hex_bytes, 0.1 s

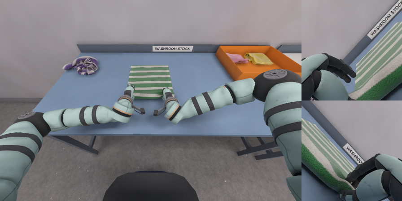R 80 457 382, -2 85 53, -3 -53 85, 8, tips 13 29 105, 18 50 106, 4 50 105. L -103 432 373, -1 85 53, 3 53 -85, 46, tips 12 -10 105, 18 -68 105, 3 -69 105. Base. Head 0 40. Camera 1278, 0 80 60, 100 0 0

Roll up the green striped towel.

800800800800800800F098008008008008008008008008007FD81C82E8008008006DB800800800800800800800800800800800800800800
